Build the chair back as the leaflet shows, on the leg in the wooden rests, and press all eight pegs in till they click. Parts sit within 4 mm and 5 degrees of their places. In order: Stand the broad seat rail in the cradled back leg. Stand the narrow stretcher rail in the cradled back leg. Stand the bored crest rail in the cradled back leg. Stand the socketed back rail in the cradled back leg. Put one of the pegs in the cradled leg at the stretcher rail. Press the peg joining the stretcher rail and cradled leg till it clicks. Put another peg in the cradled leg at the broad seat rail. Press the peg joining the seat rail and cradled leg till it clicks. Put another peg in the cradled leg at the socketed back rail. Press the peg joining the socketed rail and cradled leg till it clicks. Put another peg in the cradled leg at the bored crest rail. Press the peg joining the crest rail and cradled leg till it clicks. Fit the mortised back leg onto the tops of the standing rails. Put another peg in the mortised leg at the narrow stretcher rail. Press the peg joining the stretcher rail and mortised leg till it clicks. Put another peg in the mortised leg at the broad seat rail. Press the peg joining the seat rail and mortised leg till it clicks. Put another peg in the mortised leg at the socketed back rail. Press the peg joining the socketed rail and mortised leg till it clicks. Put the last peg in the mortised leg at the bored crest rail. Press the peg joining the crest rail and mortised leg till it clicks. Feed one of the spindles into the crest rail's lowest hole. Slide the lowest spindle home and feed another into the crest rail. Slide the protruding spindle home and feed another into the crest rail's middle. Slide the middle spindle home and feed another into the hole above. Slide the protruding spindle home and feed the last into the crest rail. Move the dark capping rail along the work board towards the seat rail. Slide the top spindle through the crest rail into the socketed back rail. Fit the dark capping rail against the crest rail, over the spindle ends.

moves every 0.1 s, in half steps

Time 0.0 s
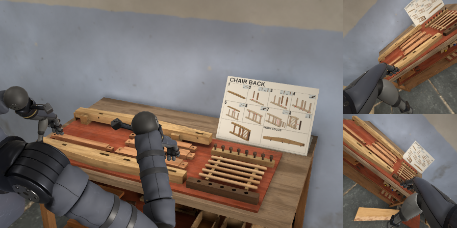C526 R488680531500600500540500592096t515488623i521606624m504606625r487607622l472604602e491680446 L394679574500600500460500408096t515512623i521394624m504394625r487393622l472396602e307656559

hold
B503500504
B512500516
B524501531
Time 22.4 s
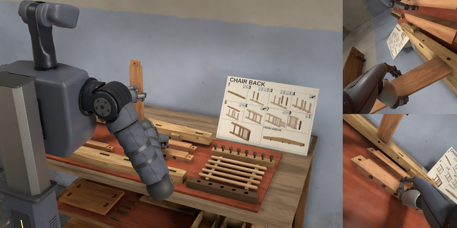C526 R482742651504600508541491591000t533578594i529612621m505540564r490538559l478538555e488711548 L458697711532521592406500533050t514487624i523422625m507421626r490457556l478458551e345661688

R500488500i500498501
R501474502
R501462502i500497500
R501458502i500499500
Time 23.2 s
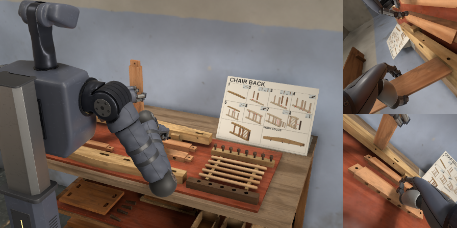C526 R482732652504600508541491591000t533578594i529610621m505540564r490538559l478538555e491710551 L458697711532521592406500533050t514487624i523422625m507421626r490457556l478458551e345661688

R500500500
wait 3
Rt500498502
Rt498485515i498499501m500499512
Rt493453531i497497502m500510540r500500502
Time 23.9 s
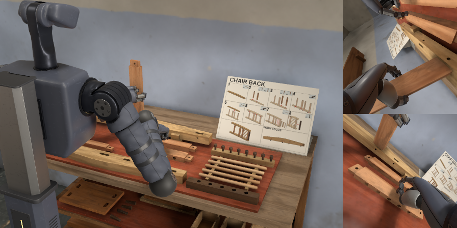C526 R482732652504600508541491591000t533575598i529610621m505539566r490538559l478538555e491710551 L458697711532521592406500533050t514487624i523422625m507421626r490457556l478458551e345661688

Rt488426528i495496503m500541557r500500503l501500502
Rt486432516m501564547r500502506l501501503
Rt488450500m501557523
Rt492475496m500530503
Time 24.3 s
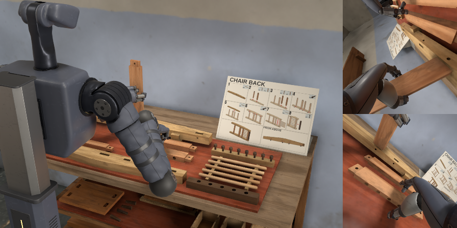C526 R482732652504600508541491591086t519500626i524606624m506595626r490539564l479538557e491710551 L458697711532521592406500533050t514487624i523422625m507421626r490457556l478458551e345661688

Rt496488497m500512499l501500501
Rr500501502l501500501
R496500505t500510501i500494501m500492500l500500502 Lt502478497i499513498m500508498
R492506517502502499500t500512501i500488501m500487500r500500501 Lt500496500i500502500m500502500
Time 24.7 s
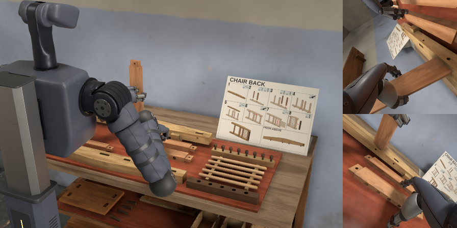C526 R482732652504600508541491591096t515490624i524605625m506604625r490540566l479538559e490710552 L458697711532521592406500533050t514487624i523422626m507421626r490457556l478458551e345661688

R487512530t500512501i500487501m500487501 Lt500501500i500499500m500499500
R482516541t500511500i500488500m500487500e486510536 Lt500502500i500497500m500497500
R480516542503500501500t500507500i500493500m500498500e486510536 Lt500502500i500496500m500496500
R485512532t500509500m500495499r500500499l501501499e486508526 Lt500506500i500494500m500494500r500501501l500501501
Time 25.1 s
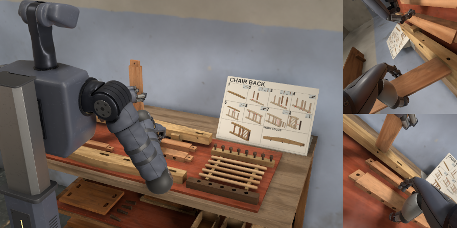C526 R479735660504600509542490590068t515506625i523589626m506588625r490540566l478539560e487713559 L458698711532521592406500533056t514490625i523419626m507418626r490457556l478458551e345661688

R491506518502502499500t500501500m500498500r499500500l500501500 L496498491t501510500i500490500m500490500r500500503l500500503
R496502508t500505500i500497500 L490492471t501507500i500493500m500493500r500502506l500501503
R498502501t501522498i499488500m500489499r500501498l500500498 L481492457497496499500t501491500i501506500m500505500r500502509l501502508
Rt500501500i500496500m500498500r501500500l501500500 L469498453489490495500t500489500i501510500m500512500
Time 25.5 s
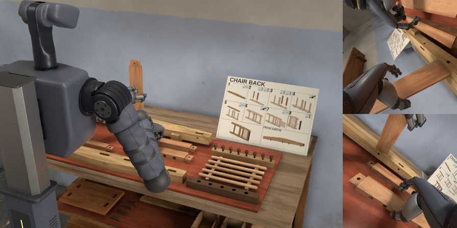C526 R477736663505599509543489590056t515513625i523584626m506584625r490540566l478539559e485714561 L456697706531521593405501532070t515496625i523412626m507411626r490459562l478459555e344661687

L461504459481484493500t500489500i500510500m500512500e484514494
Ri501504500r500500501 L459510474476480489500t500497500m500506500e484514494
L458516484475476488500t500497500i500503500e482522491
L458518487473474489500
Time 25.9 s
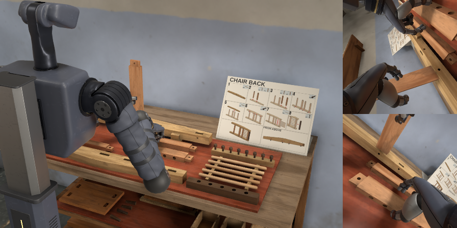C526 R477736663505599510543489590059t515510625i524584626m506584625r490540566l479539560e485714561 L446699699520535592402512517049t515486625i524422626m507423626r490460566l479461560e339665686

L458516487473476489500t500499499i500502499m500502499
R500500500 L458516487473476489500t500493499i500505499m500504499r500500498l500500498
L459516489473476489500t500498500i500500499m500500499r500501500l500501500
L459518489473476489500i500499500m500499500r500501500
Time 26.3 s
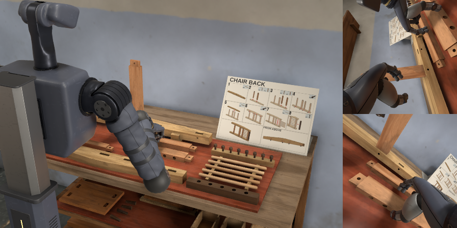C526 R477736663505599510543489590059t515510625i524584626m506584625r490540566l479539560e485713561 L437704696507552585402522495041t515481624i524426625m507425625r490460565l478461559e335670683

L457518490473476489500r500500501l501500501
L457516490473476489500t500501500
L457516490475474491500
L458516487476474489500e480510492
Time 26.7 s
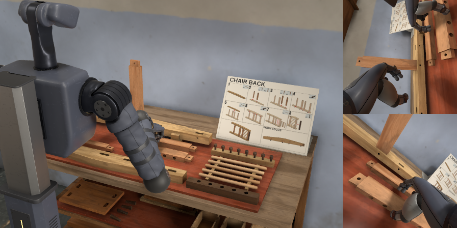C526 R477736663505599510543489590059t515510625i524584626m506584625r490540566l479539560e485713561 L427708694498569573408526472044t515483624i524424625m507424625r490460566l479461560e330674680

L459518489475476488500
L457518490473476489500
L456516491473476489500
L456518491473476489500
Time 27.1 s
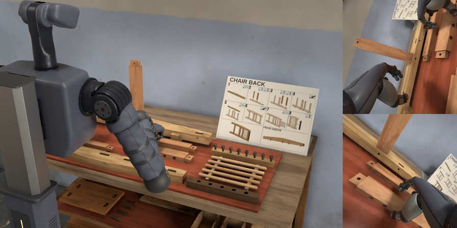C526 R477736663504599510543489590059t515510625i524584626m506584625r490540566l479539560e485714561 L417712691492582557417527451044t515483624i524424625m507424625r490460566l479461560e323676677

L456518491473476489500
L456518491473476489500
L456518491473476489500
L456518491473476489500
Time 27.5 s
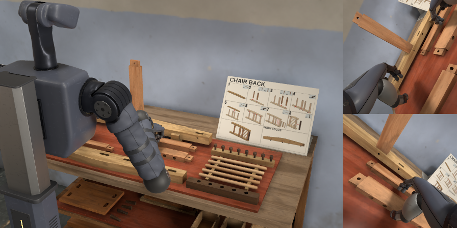C526 R477736663504599510543489590059t515510625i524584626m506584625r490540566l479539560e485714561 L407717688492593537430521432045t515483624i524424625m507424625r490460566l479461560e315676673

L455518489473476489500e461486485
L455518489473476489500
L456520491475476491500
L454520492473476489500
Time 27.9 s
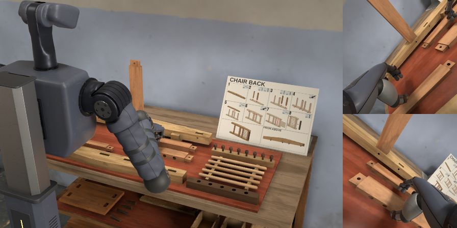C526 R477736663504599510543489590059t515510625i524584626m506584625r490540566l479539560e485714561 L397721685495599516446511417045t515483624i524424625m507424625r490460566l479461560e306673669

L458528494476478489500
L469550501480484492500
L483562507487488494500
L494552509
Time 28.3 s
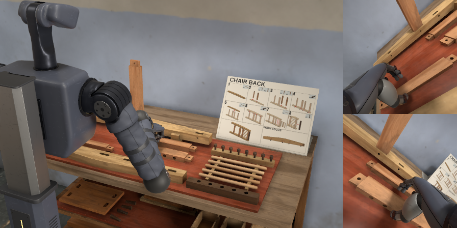C526 R477736663505599510543489590059t515510625i524584626m506584625r490540566l479539560e485714561 L390731684500600501458501409045t515483624i524424625m507424625r490460566l479461560e299673664

L502534506
L502516503
hold
L499500498
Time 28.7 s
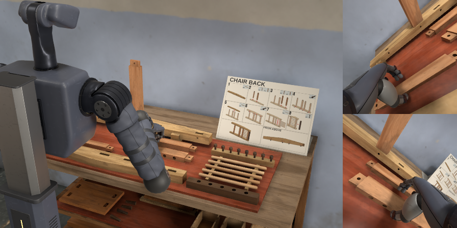C526 R477736663505599510543489590059t515510625i524584626m506584625r490540566l479539560e485714561 L391736685500600501458501409045t515483624i524424625m507424625r490460566l479461560e300674664

hold
L500500500
hold
R500504500 L500504500
R500516500 L500516500
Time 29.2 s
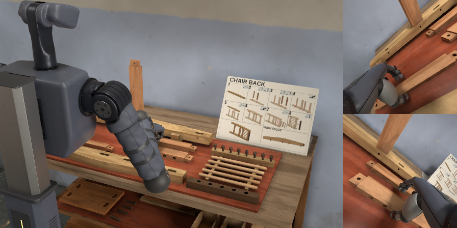C526 R477736663505599510543489590059t515510625i524584626m506584625r490540566l479539560e485714561 L390736685500600501458501409045t515483624i524424625m507424625r490460566l479461560e300674664

R499526498 L501528497
R499528498 L501528497
R500522500 L500522500
Le502498503
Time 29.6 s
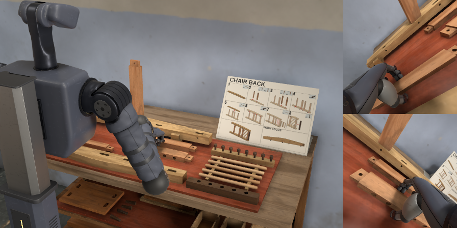C526 R477742663504599509543490590059t515510625i524584626m506584625r490540566l479539560e484714560 L391742685500600501458501409045t515483624i524424625m507424625r490460566l479461560e300677663

R500502500 L500502500
hold
Rt500508500i500494500m500494500 Lt500493500i500506500m500506500
Rt500513500i500488500m500488500 Lt500488500i500511500m500512500
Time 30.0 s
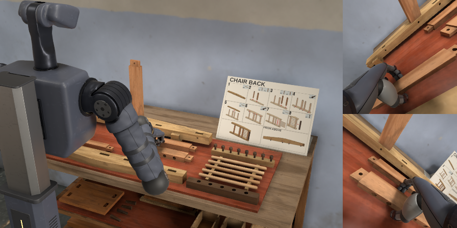C526 R477742663504599509543490590058t515510625i524583626m506583625r490540566l479539560e484714560 L391742685500600501458501409043t515482624i524424625m507424625r490460566l479461560e300676663

Ri500488500m500488500 Lt500488500i500511500
Rt500507500 Li500508500
Rt501512498i499496499m500497499r500500499l500500499 Lt501489497i499503499m499504498r500500499l500500499
Rt502529492i498488497m500490496r500500497l500500497 Lt503473490i498510496m499511494r500500497l500500497
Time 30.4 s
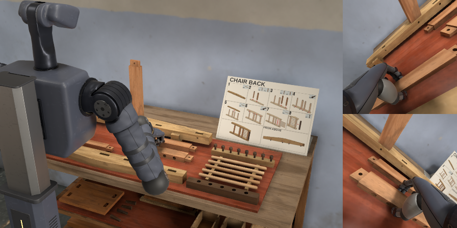C526 R477742663504599509543490590042t515518625i524575626m506575625r490540565l479539559e484714560 L391742685500600501458501409028t515475625i524432625m506432625r490460566l479461559e300676663

Rt504543483i498480494m499482492 Lt505459481i497518493m499518491
Rt504541484r500500497 Lt505462482r500500497
Rt504542483i498475493m499477492r500500497l501500498 Lt505461482i498522493m499522491r500500497l501500497
Rl501501498
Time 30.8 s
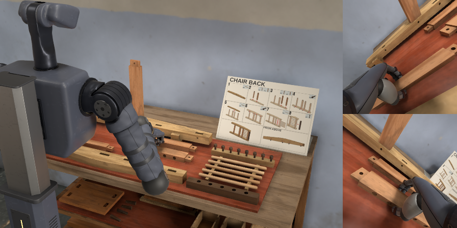C526 R477742663504599509543490590040t515520624i524575625m506575625r490540562l479540556e484714560 L390742685500600501458501409025t515472624i524432625m506432625r490460562l479461556e300676663

Rr500500497l501501498 Lt504462482r500500497
Ri497477494m500479493r500500497l500500498 Lm499521491r500500497l500500498
Rt504540484m500480493l500500498
R500492500t503538486i498479495m500481494r500501497l500500498 L500492500
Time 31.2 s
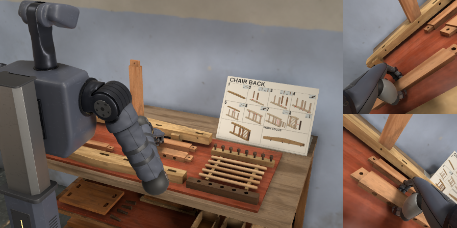C526 R477742663504599509543490590040t515520624i523575625m506575625r490540559l479540553e484714560 L390742685500600501458501409025t515473624i524432625m507432625r490460559l479461553e300676663

R500476500t503537487l500501498 L500476500r500499498l500499498
R500458500 L501458502
R500442500t503536487i498480495r499501499l500501499 L504444507
R503436501502496496500 L507436514501502502500r500499499l500499499
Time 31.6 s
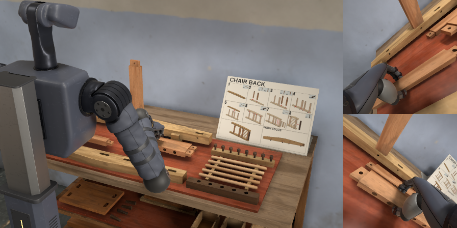C526 R477732663505599510543489590040t515520624i524575625m506575625r490541557l478541552e485714562 L391732686500600501458501409025t515473624i524432625m507432625r490459557l479460552e300674665

R510434501505490489500t503535488m499482494r499501499l500501499 L510432522508508504500
R518440502505486482500r500502499 L512436526516514506500
R523458502508482476500i498481495e539478498 L513452523523518509500r499499499l500499500
R524474503510480472500e541478485 L513466520528520510500
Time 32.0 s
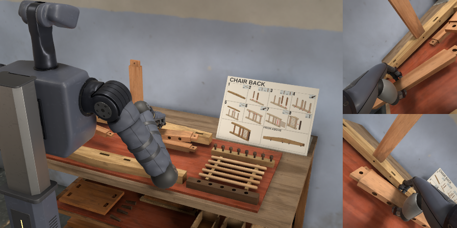C526 R482721664518597516529479593040t515520624i524575625m506575625r490543556l478542551e492710563 L394720692495599515448510415025t515473624i524432625m507432625r490458556l478458551e301670668

R527480504510480472500 L511472519528520510500
R527478504511480473500 L509474521528522510500
R526478502511478473500 L511474519528522510500e500488507
R526480502510478472500 L509474518528520510500
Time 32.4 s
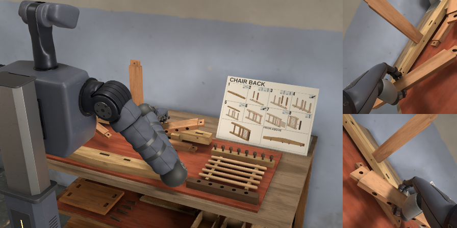C526 R489717665534590528508467594040t515520624i524574625m506575625r490543556l478542551e500705558 L396715697492593537434523428025t515473624i524432625m507432625r490458556l478458551e302669669

R527482504510478472500 L509472518528520510500
R527482504510478472500 L508474519528522510500
R527480501510480472500 L509474521528522510500
R527480501513480472500 L509474521528522510500
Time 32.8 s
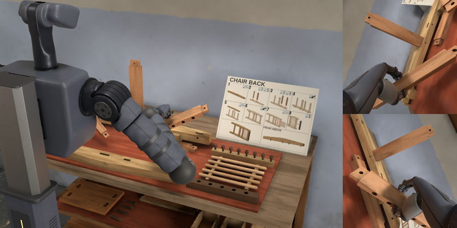C526 R495712667547578541486461591040t515520624i524574625m506575625r490543556l478542551e507699553 L398708703493582557421531446025t515473624i524432625m507432625r490458556l478458551e302667670

R528482503513478472500 L508474519527522508500
R528482503510478472500 L508474519527520508500
R528480503510478472500 L509474521528520510500
R528480503510480472500 L509474521528522510500
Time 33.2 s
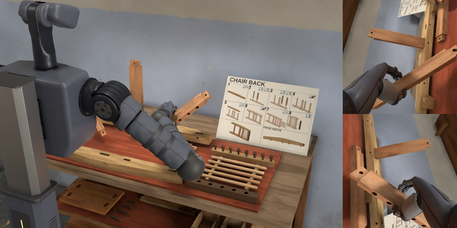C526 R502708668554563555462460583040t516520624i524574625m506575625r490543556l478542551e513691547 L400702708498567574412533467025t515473624i524432625m507432625r490458556l478458551e300665669

R530482502511480473500 L507476522528522510500
R530482502511478473500 L504476521528520510500
R531482503510478472500 L506474520528520510500
R529480504510480472500 L507476522527522511500
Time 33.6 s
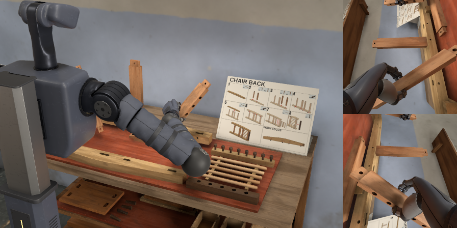C526 R509703669556546569441464572040t516520624i524574625m506575625r490543556l478542551e517684542 L402696713506550587406531489025t515473624i524432625m507432625r490458556l478458551e297662668

R531482503510480472500 L506476523527522511500
R531482503512478471500 L506474523528522510500
R531482503513478472500 L507476522528522510500
R531482503511480473500 L507476522527522508500
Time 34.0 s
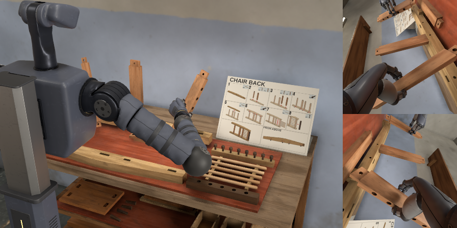C526 R515699671552528581424473558040t516520624i524574625m506575625r490543556l478542551e518682539 L404690718518531593403523511025t515473624i524432625m507432625r490458556l478458551e295659667

R531482503510480472500 L506476523527520508500e492486498
R531482503510478472500 L504476524528520510500
R532482505510478472500 L507474524528522510500
R532480505511480473500 L507472524528522510500
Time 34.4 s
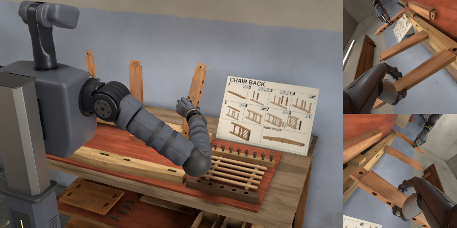C526 R522694672542512590411487543040t516520624i524574625m506575625r490543556l478542551e518682540 L406684724532513594405511530025t515473624i524432625m507432625r490458556l478458551e293657667

R532480505511480473500 L507474524528522510500
R531486511509482475500 L507482529523518509500
R530500528506488484500 L514498539516512506500
R524510537503494493500 L517510539508506502500
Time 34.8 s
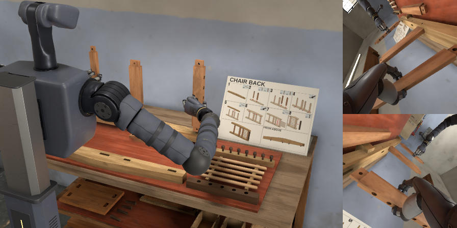C526 R528692676532500595405499532040t516520624i524574625m506575625r490543556l478542551e518685545 L409682731542501591409501542025t515473624i524432625m507432625r490458556l478458551e295661667

R512516526 L512518526503502501500
R504516509 L504514509
L500504500
hold
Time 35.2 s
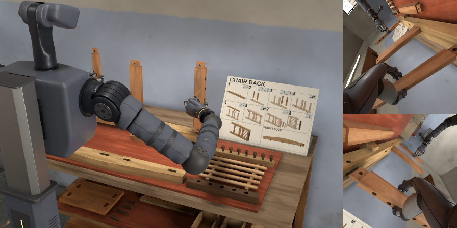C526 R529695679532500595405499532040t516520624i524574625m506575625r490543556l478542551e517687550 L410684733542500591409500542025t515473624i524432625m507432625r490458556l478458551e297664667

hold
hold
L500502500500498500500
L499502498
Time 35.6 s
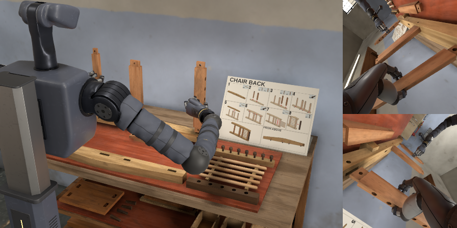C526 R529695679532501595405499532040t516520624i524574625m506575625r490543556l478542551e517687550 L410685734541500591409500541025t515473624i524432625m507432625r490458556l478458551e298664667

L499504498
L499506498
L500506500
L500506500
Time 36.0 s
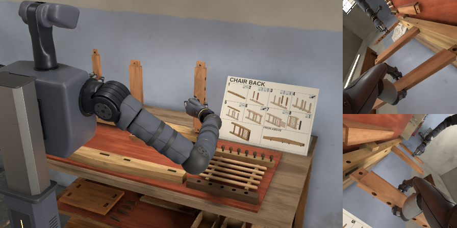C526 R529695679532501595405499532040t516520624i524574625m506575625r490543556l478542551e517687550 L410686734541500591409500541025t515473624i524432625m507432625r490458556l478458551e298665667

L499506498
L499504498
L500504500
L500506500
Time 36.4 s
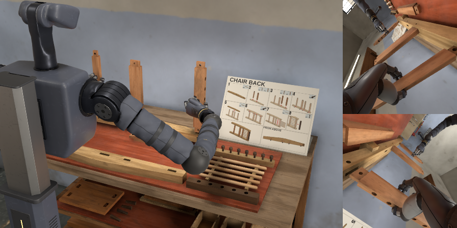C526 R529695679532501595405499532040t516520624i524574625m506575625r490543556l478542551e517687550 L410687734541500591409500541025t515473624i524432625m507432625r490458556l478458551e298666667

hold
hold
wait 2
L499506498
L499512498
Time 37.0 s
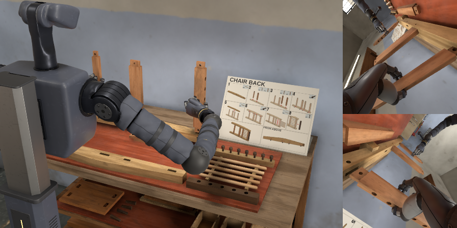C526 R529695679532501595405499532040t516520624i524574625m506575625r490543556l478542551e517687550 L410688734541500591409500541025t515473624i524432625m507432625r490458556l478458551e298666667

L500514500
L498514501
L500514500
L499512498
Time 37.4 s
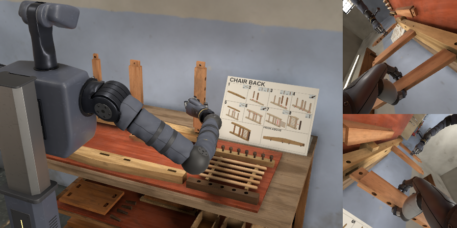C526 R529695679532501595405499532040t516520624i524574625m506575625r490543556l478542551e517687550 L410692734541500591409500541025t515473624i524432625m507432625r490458556l478458551e299668667

L499506498
L500502500
hold
hold
hold
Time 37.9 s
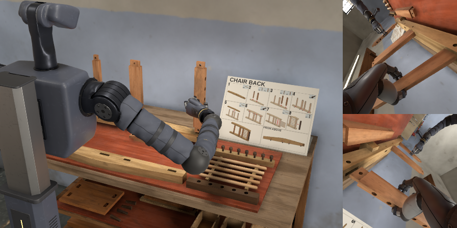C526 R529695679532501595405499532040t516520624i524574625m506575625r490543556l478542551e517687550 L410693734541500591409500541025t515473624i524432625m507432625r490458556l478458551e299668667

R500500500502500499500 Lt502479493i498511497m499511496
R502502499502502499500 Lt501500500i500501500m500501500
R502502499502504499500 Lt500501500i500498500m500499500
R500502500 Lt500502500i500497500m500497500
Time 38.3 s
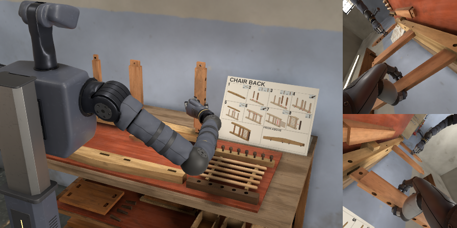C526 R530695679534499594406500534040t516520624i524574625m506575625r490543556l478542551e517688549 L410693734541500591409500541030t515476624i524431625m507431625r490458556l478458551e299668667

R500504500 Lt500502500i500496500m500496500
R500506500 L498500497t500508500i500492500m500492500r500501502l500501501
R500506500 L490500478t500510500i500492500m500492500r501503503l500500503e487492492
R499506498 L482498462t500507500i500496500m500495500r500501506l500501504e476486485
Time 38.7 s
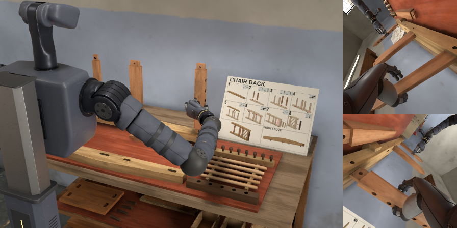C526 R530697679534499594406500534040t516520624i524574625m506575625r490543556l478542551e516689550 L409693731541500591409500541046t515483624i524423625m507423625r490460558l478459553e298667666

R499504498 L480500458i500499500l501503504e475486483
R499504498 L483500463r500500504l501502505
R500506500 L491498479t500499500r500500502
R500506500 L498500494t500499500r500500502
